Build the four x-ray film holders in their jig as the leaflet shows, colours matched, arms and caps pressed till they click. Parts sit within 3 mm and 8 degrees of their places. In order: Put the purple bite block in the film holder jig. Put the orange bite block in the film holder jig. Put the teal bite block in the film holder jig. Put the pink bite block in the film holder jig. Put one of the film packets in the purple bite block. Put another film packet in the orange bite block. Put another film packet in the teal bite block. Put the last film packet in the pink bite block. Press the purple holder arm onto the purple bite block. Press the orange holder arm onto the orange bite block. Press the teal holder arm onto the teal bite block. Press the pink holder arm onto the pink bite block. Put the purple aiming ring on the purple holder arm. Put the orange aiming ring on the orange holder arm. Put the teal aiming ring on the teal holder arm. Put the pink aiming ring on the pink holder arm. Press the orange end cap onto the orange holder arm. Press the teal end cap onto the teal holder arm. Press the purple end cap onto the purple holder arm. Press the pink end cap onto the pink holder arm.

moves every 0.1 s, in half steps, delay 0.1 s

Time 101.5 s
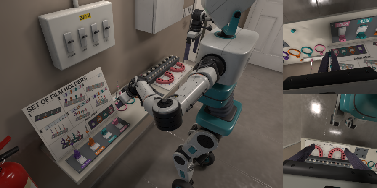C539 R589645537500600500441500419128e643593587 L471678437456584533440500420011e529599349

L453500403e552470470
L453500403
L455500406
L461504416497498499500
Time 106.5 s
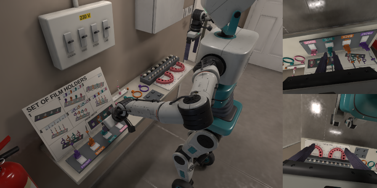C539 R589645537500600500441500419128e643593587 L462680404458585531441500419022e543590342

L529488582491500489500
L526504605490500487500
L527512607490500487500
L528516604491500489500
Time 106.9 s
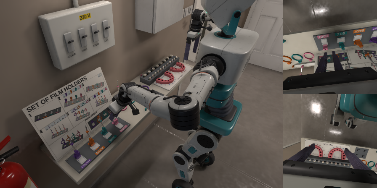C539 R589645537500600500441500419128e643593587 L470678424467591524441500419022e532597347

L528518604493500488500
L527520607493500488500
L527520607491500489500
L526520605491500489500
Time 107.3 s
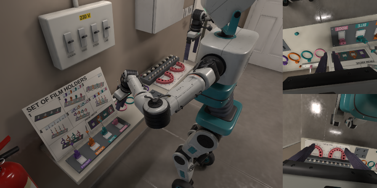C539 R589645537500600500441500419128e643593587 L476682447475595518441500419022e514611363

L521520604491500489500e437546606
L510518605493500488500
L501518606491500489500
L494518601491500489500
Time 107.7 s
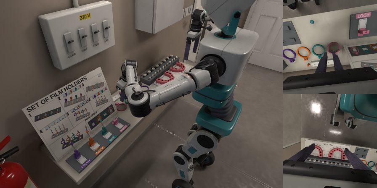C539 R589645537500600500441500419128e643593587 L478686470484598512441500419022e501620388

L487518593495500491500
L484516567497500495500
L484514537
L489506513
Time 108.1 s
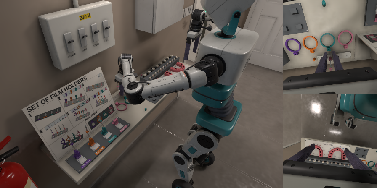C539 R589645537500600500441500419128e643593587 L475690485489599508441500419022e498624407

L495502503
L498500501
hold
hold
L495504503
